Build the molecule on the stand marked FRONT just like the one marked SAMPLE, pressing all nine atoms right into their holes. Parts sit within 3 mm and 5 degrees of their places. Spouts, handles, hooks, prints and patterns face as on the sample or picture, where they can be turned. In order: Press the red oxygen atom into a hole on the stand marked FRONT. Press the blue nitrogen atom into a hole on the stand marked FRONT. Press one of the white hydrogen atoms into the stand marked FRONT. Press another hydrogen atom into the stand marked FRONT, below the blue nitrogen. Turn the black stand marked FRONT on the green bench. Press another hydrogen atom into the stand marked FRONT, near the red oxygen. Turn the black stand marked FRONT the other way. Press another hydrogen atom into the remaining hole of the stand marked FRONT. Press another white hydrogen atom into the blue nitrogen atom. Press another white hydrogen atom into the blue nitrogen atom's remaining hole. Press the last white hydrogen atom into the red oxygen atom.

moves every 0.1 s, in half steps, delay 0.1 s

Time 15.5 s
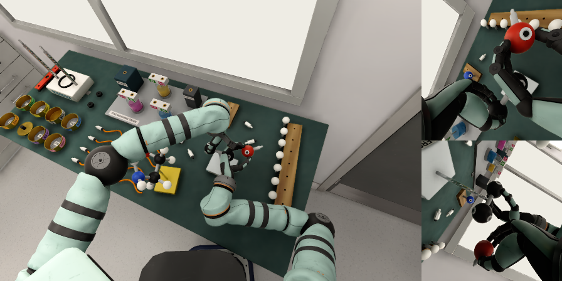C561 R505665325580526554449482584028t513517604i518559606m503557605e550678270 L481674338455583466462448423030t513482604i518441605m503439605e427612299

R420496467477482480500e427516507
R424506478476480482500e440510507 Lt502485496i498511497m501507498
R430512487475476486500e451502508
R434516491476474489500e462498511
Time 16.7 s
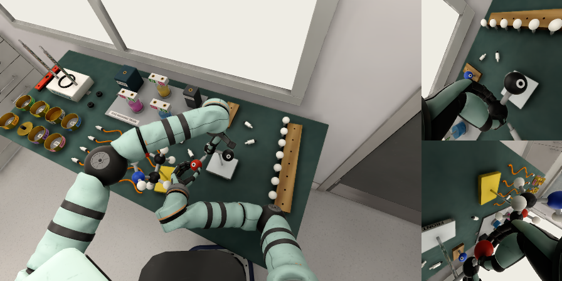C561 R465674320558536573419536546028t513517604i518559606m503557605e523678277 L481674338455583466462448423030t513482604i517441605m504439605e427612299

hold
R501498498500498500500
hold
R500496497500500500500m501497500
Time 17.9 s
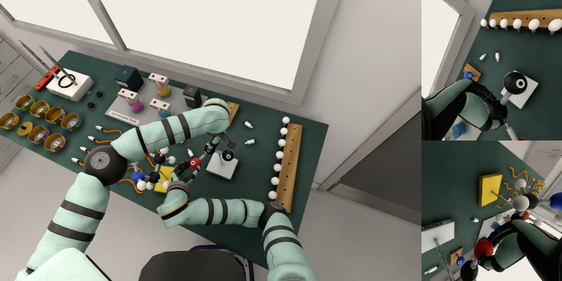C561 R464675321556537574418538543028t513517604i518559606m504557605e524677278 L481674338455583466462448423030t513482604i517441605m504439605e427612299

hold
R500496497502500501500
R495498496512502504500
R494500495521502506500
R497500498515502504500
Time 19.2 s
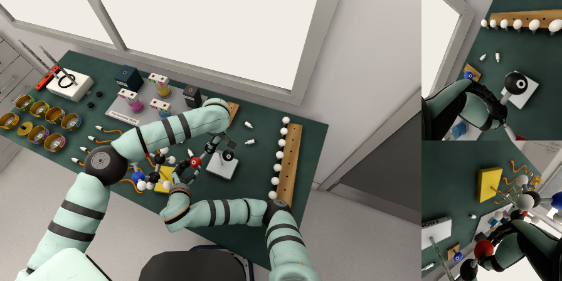C561 R465675322556531577417531547029t513517604i518559606m504558605e527676279 L481673338456583466462448423030t513482604i517440605m504438605e427612299

R514494511498500499500 L488498486502502497500i499521493m500512496
R516494512498502499500 L486498485502502497500t502475491i498523492m501514495
Rt503525492i499479493m500491497 Lt502475491i498523493m501514496
Rt502529489i499477492m500489496 Lt503475490i499526492m501516496
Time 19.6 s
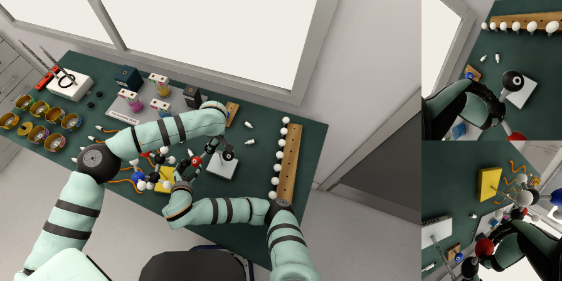C561 R466674323555534577417531546028t514520604i518561605m503559605e529675280 L480673336457585469459451423028t513476603i518436606m503434606e423611300

Rt502531488i499475492m501488496 Lt503473488i499529491m501518495
Rm501488496
R510500510t503530488 Li498529491
R512500511 L488504489496500505500t502475489
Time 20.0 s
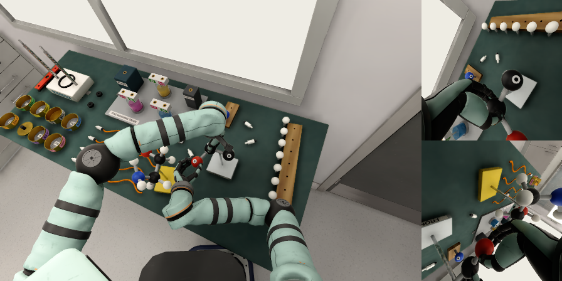C561 R466674323555534577417531546027t514520604i518561605m503559605e529675280 L480673336457585469459451423027t514474603i519435606m503433606e423611300

R515498514t502528490i499477493m501489496 L487504488495500506500
L487504488495500506500t502477490i498529491m501519495
Rt501526491i499477493 Lt502476489i498531491
Rt501525492i499478494m500489497 Lt502475488i497532490m501521494
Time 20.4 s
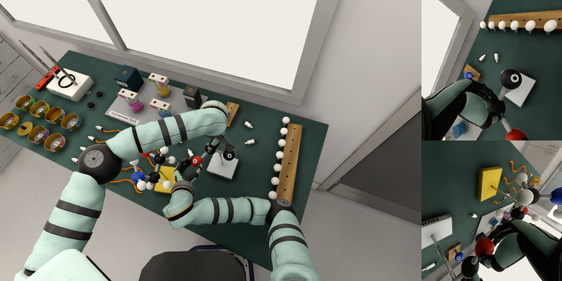C561 R467674323555534577417531546028t514520604i518562606m504559605e529675280 L480673336456584468460449424027t515473602i520433606m503432606e424611300

Rt501524492i498479494m500490497
Rt501523492i498480494 L487504490496500502500
R513500512t501522493m500491497 L487504490495504504500t503474487
R516498515t501524492m501490497 L486504489495508506500i501533490
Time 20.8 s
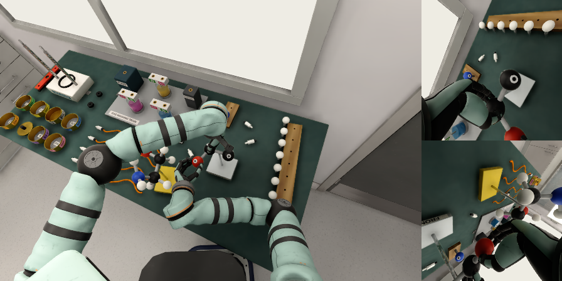C561 R467674323555534577417531545028t514520604i519562606m503559605e529675280 L480673335455583468459449425028t513473603i516433606m501432606e424611300

R518498516t502526490i498477493m501489496 L486504489495506506500
Rt502529489i498475492m501488496 Lt503474487i500534489
Rt502531487i498473491m501487495
Rt503533486i498471490m501485495 Lt501475488i497532490
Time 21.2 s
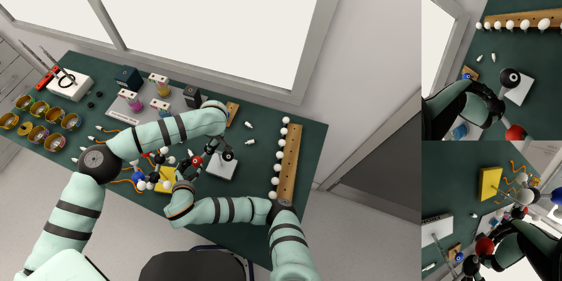C561 R467674323554534577416531545027t514521603i518562605m503560605e530675280 L480673335453582468457447427027t515472602i518433606m502431606e424611300

R515500514t502526491i499478494m501489497 L489504492t502481492i500526494m502516496
R505500506503502500500t501509498i500492499m500496499e508490509 L494502498t501493498i501509499m502506499
R495498496502500501500t501499500i502500500m501500500 L498500503496500505500t501501500i500499500m501500500
R495498496t500499500i500502500m500502500 L499498502i500498500m500498500
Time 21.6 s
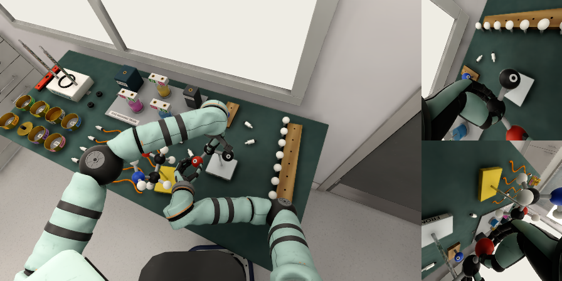C561 R467674323554533577416531545028t514520604i518563606m503560605e530675280 L480673336452582468457446427029t515474603i518433606m502432606e425612300

R497498498t500498500i500502500m500503500 L497498500t500500499i500497500m500497500
Rt500498500i500502500m500503500 L497498500499498502500t500500499i500496500m500496500
Rt500494500i500505500m500506500 Lt499506500i500494500m500494500
Rt500490501i500508500m500509500 Lt498517501i500492500m501493500
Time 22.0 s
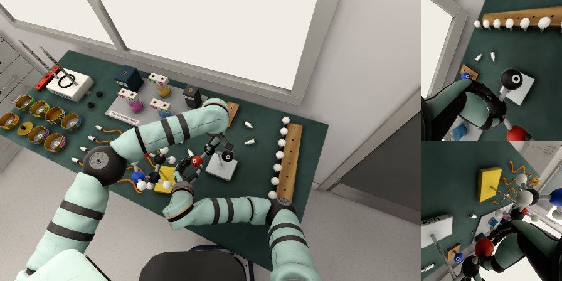C561 R466675323554534577416531545034t514518604i518565606m503563605e530675280 L480673336451581467458445428035t515477603i518430606m502429606e427612299

Ri500506500 Lt498519501i500496499m501496499
Ri500503500 Lt498512501i500500499m501500499
Rt499497500 Li500503500m501503500
R496494495 L501494498i500503500m501504500
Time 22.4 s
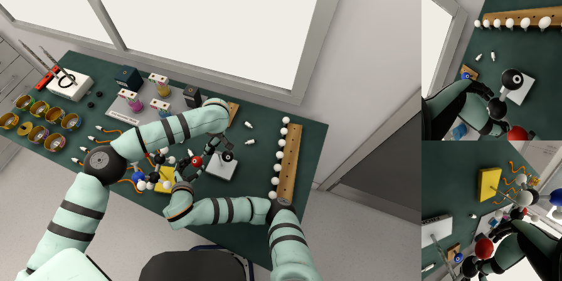C561 R466675323554534577416531545050t513509605i518572606m503571605e529675280 L480673336451580466458445428056t513494604i518425605m503425605e427612299

R495488494 L504488501
R493478490502502501500 L512478504498502499500
R492466481505504504500 L518466509500502497500
R502462477511510506500 L518466509499502494500
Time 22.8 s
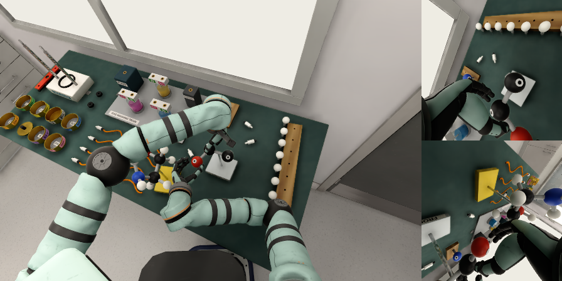C561 R465671321554533577416530546051t513508605i518572606m503571605e527676280 L482670337451581466458444429053t512494604i518428605m503428605e429612298

R525468476521518506500 L514476505498502493500
R544476478528522506500 L507486500498502493500
R553482480530524507500 L504492498498502493500
R555484484530524507500e536506489 L502496497498502493500
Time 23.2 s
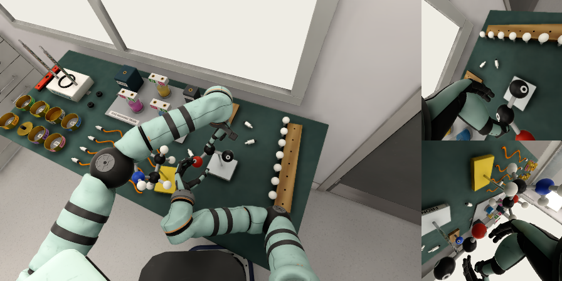C561 R472665317563524574422517561051t513508605i518572606m503571605e526679276 L485666339455582466454445430053t512494604i518428605m503428605e432611297

R558486486529522504500e540500493 L502496497498502493500
R562488491528522506500e547500490 L502496497498504493500
R570490497528524509500e551500489 L501496496498504493500
R578496506527524508500e560494487 L502496494497502490500
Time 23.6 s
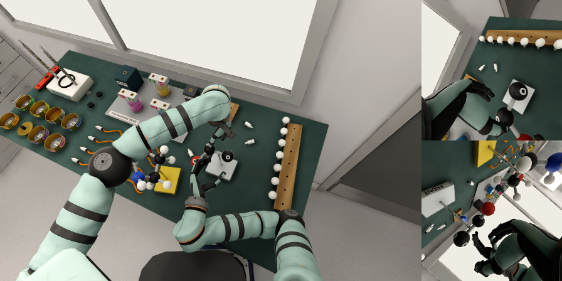C561 R488662314575512565435495576051t513508605i518572606m503571605e538680272 L486665338458584465449447433053t512494604i518428605m503428605e430611298

R582502517523522510500e570486487 L502498494497502490500
R586510529516518512500e574480485 L502498494497504490500
R584516541509514512500e575474487 L502498494496504489500
R579522552503510512500e570466490 L501498496496504489500
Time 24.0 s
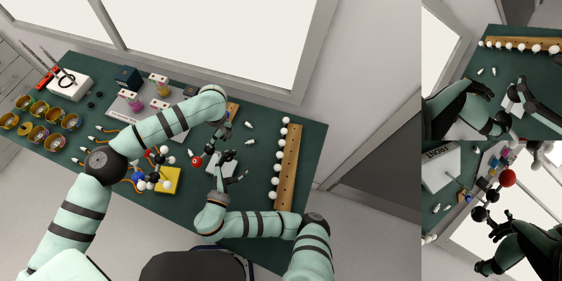C561 R505664319582510556446481582051t513508605i518572606m503571605e550678270 L487666338463586464444449435053t512494604i518428605m503428605e428612299

R571526561496506515500e564460495 L501496496497504490500
R565528567491502516500e557456501 L501496496497504490500
R560528570487500518500e551450506 L501498496496502492500
R552528574483498520500e542446511 L502498494496502492500
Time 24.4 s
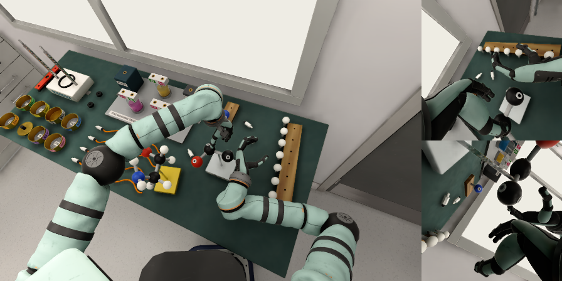C561 R522671333583521552452479585051t513508605i518572606m503571605e565669268 L488666337469587463439451438053t512494604i518428605m503428605e425613300

R544530578479494522500e535444516 L502498494497504490500
R535528579478492523500e526446522 L500498493496504489500
R525524579475492524500e515450526 L499498494496504489500
R515522579474490525500e506454529 L501496496497504490500
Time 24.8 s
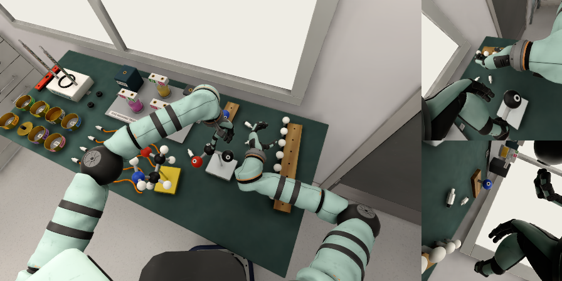C561 R532680353575545549452485586051t513508605i518572606m503571605e573655273 L489666336474588460433454441053t512494604i518428605m503428605e422615300

R508520576474490525500e496458532 L501496496497504490500
R499518574472490527500e485464536 L502498494496504492500
R491514571472492527500e476468539 L502498494496504492500
R482512567474492528500e468474543 L502498494496502489500
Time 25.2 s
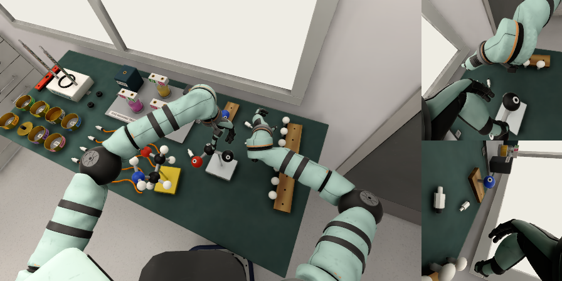C561 R533685370561567542449493586051t513508605i518572606m503571605e571648280 L490666336479589459428457445053t512494604i518428605m503428605e421617301

R473508565474494528500 L502498494496502489500
R466506562474496528500 L499498494497504490500
R459504557476496529500 L501496496496504489500
R450500547477498528500 L502496494497504488500
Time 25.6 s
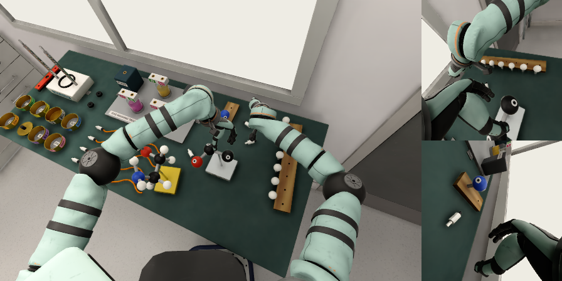C561 R528688382547583530449498586051t513508605i518572606m503571605e563644288 L491666335484589457424461447053t512494604i518428605m503428605e419619301

R441496538478502529500 L503498492497504488500
R432492527480504530500 L502498494494504488500
R423488512480506530500 L502498494494506488500
R418486499483508530500 L503498492495506486500
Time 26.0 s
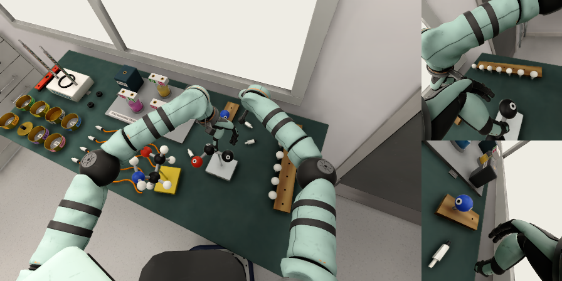C561 R515688390527595514451501587051t513508605i518572606m503571605e549641296 L492666335491588454419466452053t512494604i518428605m503428605e417621301

R415486483487510528500 L503500492495504486500
R421486475490512527500 L502500491497504488500
R434492475492510521500 L503502490497504488500
R453502480494508515500 L502504491497504490500
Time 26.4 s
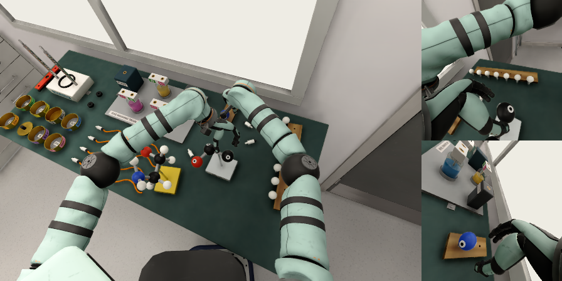C561 R497686387507600503458500591051t513508605i518572606m503571605e540640299 L494667334497587451415473456053t512494604i518428605m503428605e416625301

R471510486497506510500 L500508490
R486512489498502506500 L499506492498500499500
R495508494 L499502494498500499500
R500504497
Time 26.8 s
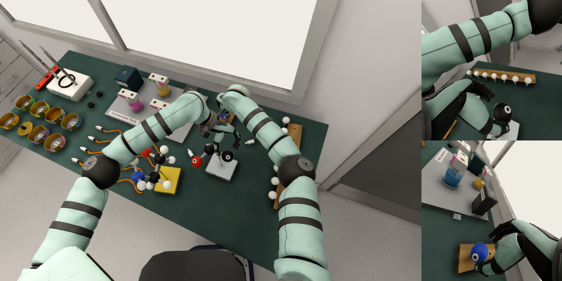C561 R491689384500600500461500592051t513508605i518572606m503571605e538643299 L494669332500586450413475457053t512494604i518428605m503428605e415628301

L498498496
hold
hold
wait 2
R498510499t500505500i499496500m500495500 L496510492500502500500t500494500i500506500m500505500
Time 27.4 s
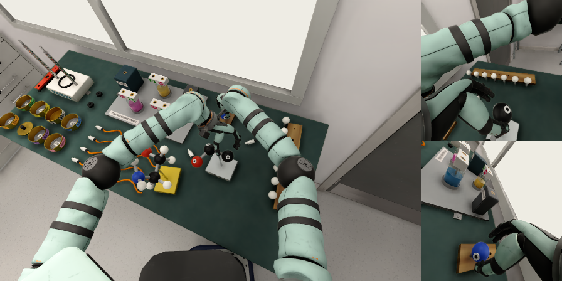C561 R491689384500600500461500592051t513508605i518572606m503571605e538643299 L494669332500586450413475457053t512494604i518428605m503428605e415628301

R500522500502502501500 L495524486502504501500
R501522498t500505500m500495500 L498522486m500505500
R500516497500500500500t500504500i500495500m500495500 L498514489501502498500t500496500i500505500m500505500
R498508496t500504500i500495500m500495500 L497506490t500496500i500505500m500505500e499500502
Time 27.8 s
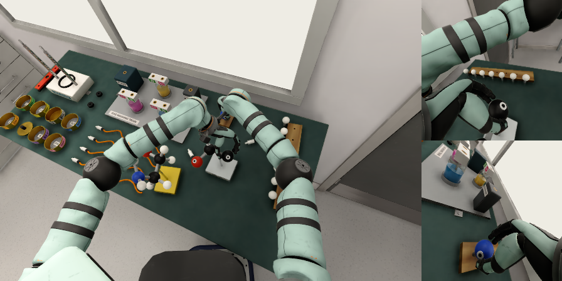C561 R492694385500600500461500592042t513512605i517568606m503566605e537645299 L494673330498587450412475459042t513488604i518433605m504433605e414630301

Rt500504500i500495500m500495500 L496500495t500496500i500505500m500505500
Rt500504500i500494500m500495500 Lt500496500i500502500m500501500
Rt500501500i500494500m500498500 Lt500496500i500499500m500499500
Rt500503499i500497499 Lt500499500i500502500m500502499
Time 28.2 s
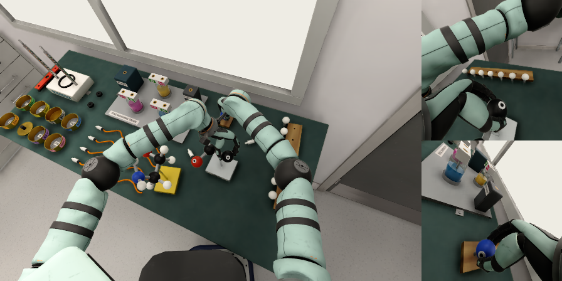C561 R492695385500600500461500592034t513515605i518562606m503561605e536645299 L494674330499587450412475459036t512485604i518437605m503436606e413630301

Rt501510498i500495498m500498499 Lt501493499i500506499m500505499
Rt501516497i500493498m500496499 Lt501487497i499511498m500507498
R500494497t501512498i500494499m500497499 Lt501485497i499511498m500507498
R498488496t501511498i500492499m500496499 Lt501485497i499511498m500507498
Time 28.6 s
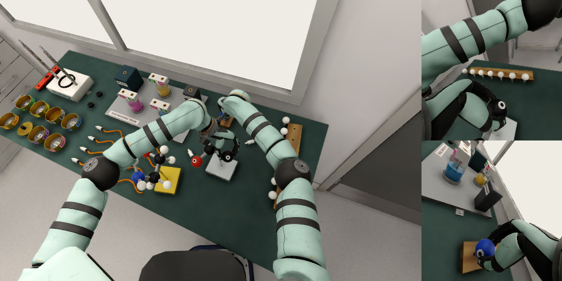C561 R492695385500600500461500592030t513518604i518562605m503560605e536645299 L494674330499587450412475459033t513483604i518438605m503437605e413630301

R498478496i499491498
R501458496501496498500i499490498m501495499 Li500511498
R508440493501488498500t501511498
R524434485501478496500t500512498e530470503
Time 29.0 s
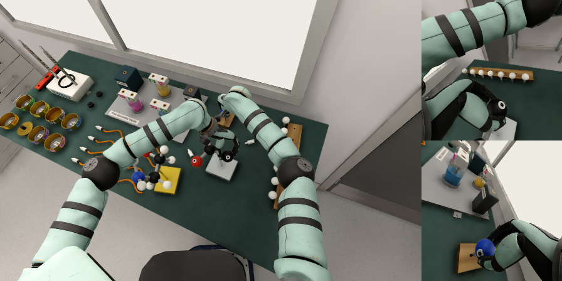C561 R493687385500600501457500590030t513518604i517561605m503559605e539642299 L494674330499587450412475459033t513483604i518438605m503437605e413630301

R538436479500468493500t500513497i500490498m500496499e541470498
R545442474500464493500t501515497i500489498
R547448470499462494500t501516497m500495499
R545450466499462494500t501516496
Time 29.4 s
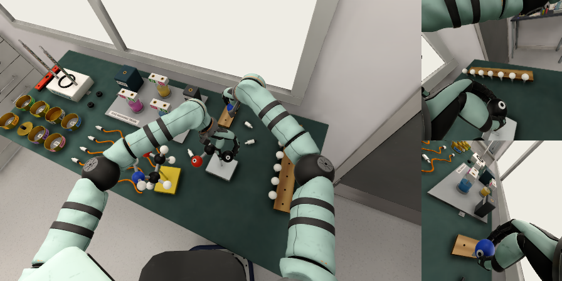C561 R501676380505600502439501579029t513518604i518560605m503559605e547638298 L494674330499587450412475459033t512483604i518438605m503437605e413630301

R542454461500464493500 L497496498500500500500
R538458456503464492500m500495498
R534462451505462494500
R530464447506462492500
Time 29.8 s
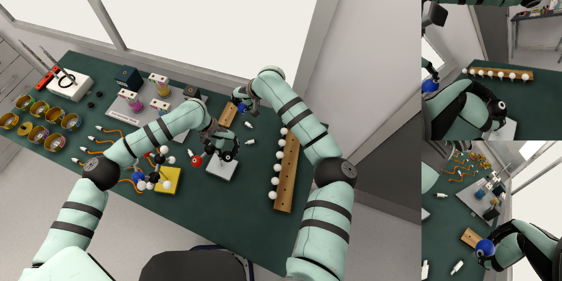C561 R510667372509599506419503559029t513518604i518561605m503559605e557635294 L494674330499587450412475459033t512483604i518438605m503437605e413630301

R525466444506464492500
R521470443506464492500
R517472440508464493500
R513474440509464492500
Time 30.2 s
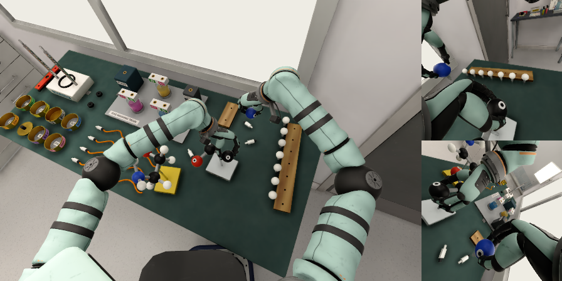C561 R516661361512598515407506535029t513518604i518561605m503559605e567634288 L494674330498587450412475459033t512483604i518438605m503437605e413630301

R507476440509464492500
R503478442509464492500
R501482443509464492500
R496482442509464492500
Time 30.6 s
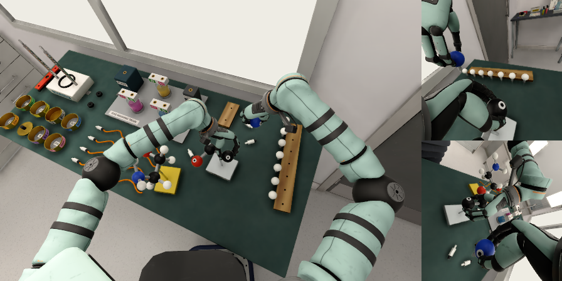C561 R518656349513596526401510510029t513518604i518561605m503559605e575632282 L494674330498587450412475459033t512483604i518438605m503437605e413630301

R492484441509464492500
R488486443509464492500
R484490445509464492500
R480492447510464490500
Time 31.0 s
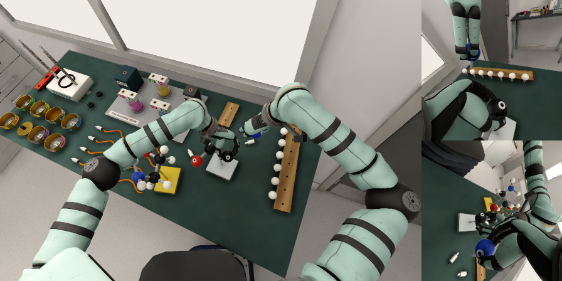C561 R516653337510593537403517484029t513518604i518561605m503559605e579631277 L494674330498587450412475459033t512483604i518438605m503437605e413630301

R476492449512464491500
R472494451510466493500
R468498453510466490500
R465500456510466490500
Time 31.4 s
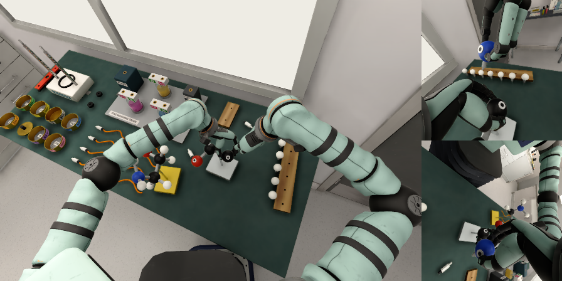C561 R511652327505588547412526461029t513518604i518561605m503559605e581630275 L494674330498587450412475459033t512483604i518438605m503437605e413630301

R464502458510466490500
R460502460510466490500
R459504462510466490500
R461510468510466490500
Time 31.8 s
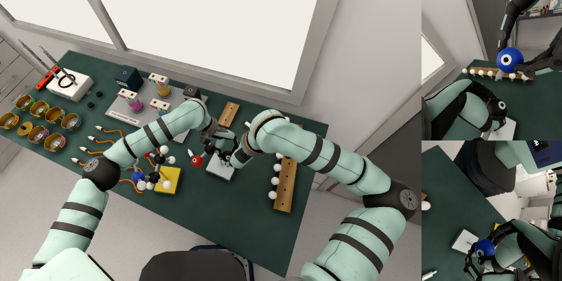C561 R503653318499584554427537442029t513518604i518561605m503559605e579631278 L494674330498587450412475459033t512483604i518438605m503437605e413630301

R465512476510470493500
R474516488506478495500
R481516498504486495500
R490512503
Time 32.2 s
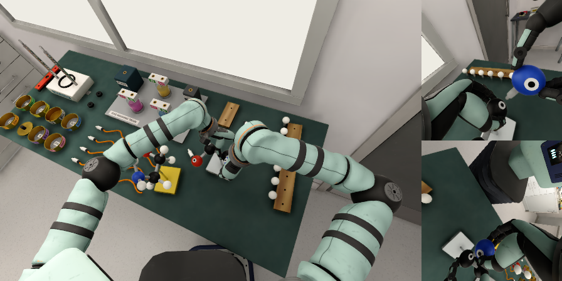C561 R496657315492581559442544432029t513518604i518561605m503559605e574633282 L494674330498587450412475459033t512483604i518438605m503437605e413630301

R496504502500498500500
R498500499
hold
hold
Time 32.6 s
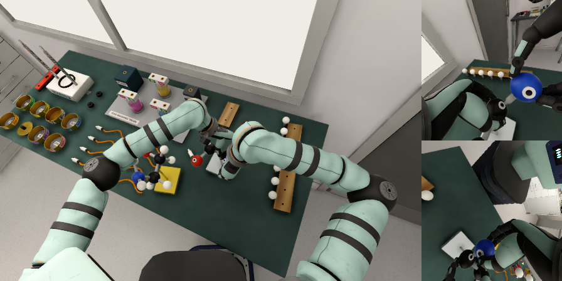C561 R496659316491580559444545431029t513518604i518561605m503559605e573635283 L494674330498587450412475459033t512483604i518438605m503437605e413630301

hold
hold
R496496499 Lt502485497i499511498m501506500
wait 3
R497498500502496491500
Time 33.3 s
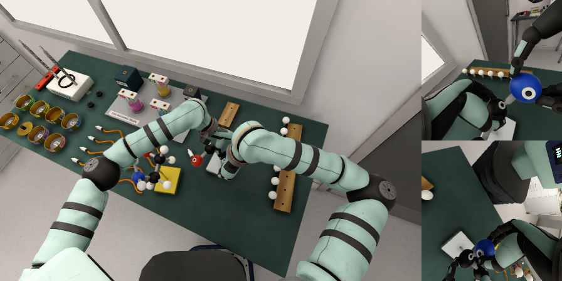C561 R496658316491580559443545431029t513518604i518561605m503559605e573635283 L494674330498587450412475459032t512483604i518438605m503438606e413630301

R495498504501494486500
R492500504500496490500
R495502504501498496500
R498504503 L498498496
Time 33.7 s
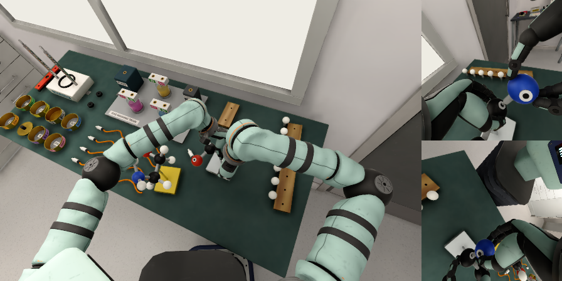C561 R495659317495581559449548429029t513518604i518561605m503559605e571633286 L494674330498587450412475459032t512483604i518438605m503438606e413630301

R499504502
R497502500
hold
hold
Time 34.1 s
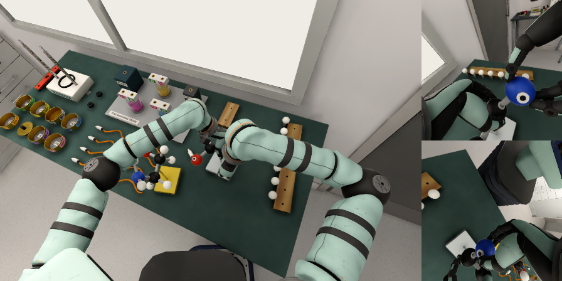C561 R495660318495581559449549429029t513518604i518561605m503559605e570633286 L494674330498587450412475459032t511483604i518438605m503438606e413630301

hold
R496504505497504498500t502519495i499485496m501494498 L499498494500498500500t505481495i499514496m501508497
R496510509496508495500t504531488i499478492m501489496 L500498493t506469489i499522493m501512495
R496512509498508496500t505537484i499473490m501487495 L500498493498496499500t508463484i499527490m501515494
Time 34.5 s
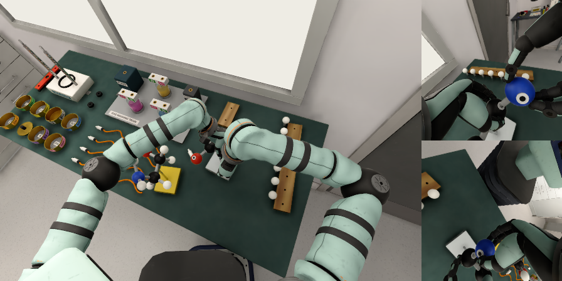C561 R495660318496581558449548429029t513518604i518561605m503559605e570633286 L494674330498587450413475459032t510482604i518438605m503437606e413630301

R498510509t505539483i499473489m501486495 L500498490498496499500t509463484
R500512510501504498500i497473489e492518501 L501498488498496499500i498528490m501516494
R500514510t504537484i493476491m500488496 Lt510465485i497527490
R498514509t505533487i489483494m499490497 L503500490500498497500t510468487i498526491m500515494
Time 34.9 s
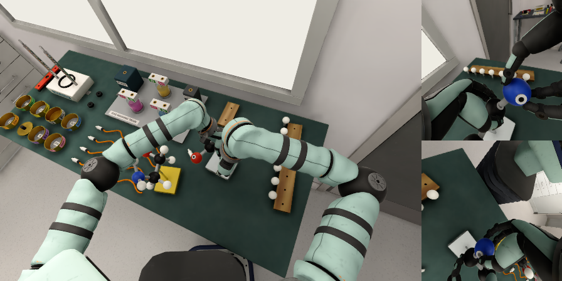C561 R495661319500581558447549431025t511519604i528556604m504557604e569634287 L493674330499586449414473456030t509480603i519438605m504437606e413630301

Rt506527491i490488496m499492498 L502500491t511470489i501523493m501515495
R498512509498502499500t507522494i494489497m500494499 Lt512473490i501521493m501514495
Rt506518496i497489498m501494499 Lt512475492i500520494m501513496
Rt505516497i497490498m501495499 Lt511477493i499519495m501512496
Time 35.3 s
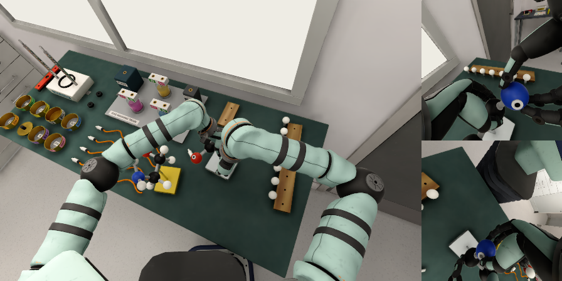C561 R495662320501582558446549432027t509518604i520559605m502558605e568634287 L493674330500586449414474456031t509481603i517438605m503437606e413630301

R499506504500500500500t504512498i498492498m501496499 Lt509483495i499515496m501509497
R499502502500498500500t501504499i499497499m500498499 L499498494501502498500t503494499i500505499m501503499
R498496496t499500500i501500500m500501500 L497496498501504498500t500501500i501500500m500499500
R498496496t500499500i500501500 L497496498i500499500m500499500
